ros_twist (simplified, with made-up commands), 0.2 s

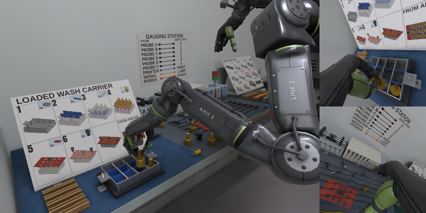R 424 51 363, 0 0 -100, 100 0 0, 96, tips 15 -12 123, 21 106 124, 4 106 125, -13 107 122, -28 104 102. L 206 548 91, 3 6 -100, -50 -86 -7, 5, tips 15 -38 123, 23 -57 124, 7 -59 125, -10 -42 56, -22 -42 51. Base. Camera -326 694 394, 89 -36 -29, -40 -92 -6

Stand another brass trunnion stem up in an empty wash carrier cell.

right_twist: {linear: {x: 0.000, y: 0.000, z: 0.000}, angular: {x: 0.00, y: 0.00, z: 0.00}}
right_gripper: {position: 0.096}
right_thumb: {thumb_x: 0.000, thumb_y: 0.000, thumb_z: 0.000}
right_index: {index_x: 0.000, index_y: 0.000, index_z: 0.000}
right_middle: {middle_x: 0.000, middle_y: 0.000, middle_z: 0.000}
right_ring: {ring_x: 0.000, ring_y: 0.000, ring_z: 0.000}
right_little: {little_x: 0.000, little_y: 0.000, little_z: 0.000}
left_twist: {linear: {x: 0.007, y: -0.004, z: -0.025}, angular: {x: 0.09, y: -0.14, z: 0.00}}
left_gripper: {position: 0.000}
left_thumb: {thumb_x: 0.000, thumb_y: 0.000, thumb_z: 0.000}
left_index: {index_x: 0.000, index_y: 0.000, index_z: 0.000}
left_middle: {middle_x: 0.000, middle_y: 0.000, middle_z: 0.000}
left_ring: {ring_x: 0.000, ring_y: 0.000, ring_z: 0.000}
left_little: {little_x: 0.000, little_y: 0.000, little_z: 0.000}
cmd_vel: {linear: {x: 0.000, y: 0.000}, angular: {z: 0.00}}
